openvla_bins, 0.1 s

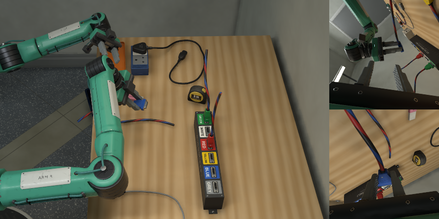R -94 -23 1704, 52 50 70, 23 -87 44, 27. L -193 -189 1799, 28 68 -68, 73 30 61, 44. Camera 1429, 2 -66 -75

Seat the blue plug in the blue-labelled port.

123 120 127 135 129 116 40 130 131 127 126 130 123 102
